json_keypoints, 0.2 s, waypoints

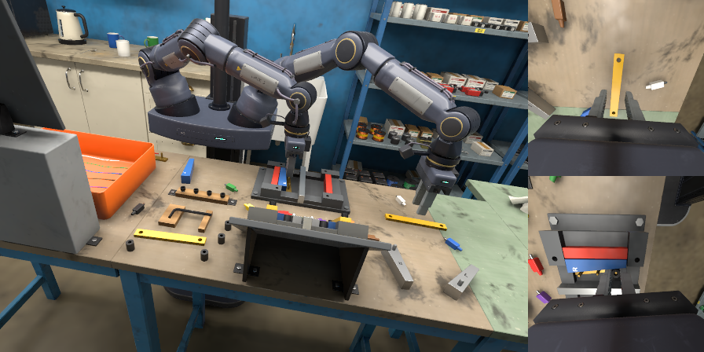R 357 318 40, 0 0 -100, -99 -10 0, 14. L 458 661 59, 0 0 -100, -100 4 0, 33. Base. Camera 1128 301 487, -85 -6 -52, -13 99 10
{"right": {"points": [356.8, 317.3, 160.3, 373.7, 319.3, 40.3, 339.5, 315.8, 40.3]}, "left": {"points": [458.0, 660.3, 178.9, 431.8, 661.5, 58.8, 484.8, 659.5, 59.0]}, "base": [0.0, 0.0, 0.000]}

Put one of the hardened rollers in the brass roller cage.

{"right": {"points": [356.9, 316.7, 156.4, 366.9, 317.8, 36.4, 346.7, 315.7, 36.4]}, "left": {"points": [458.0, 660.2, 178.9, 431.9, 661.4, 58.8, 484.9, 659.5, 59.0]}, "base": [0.2, 0.1, 0.000]}
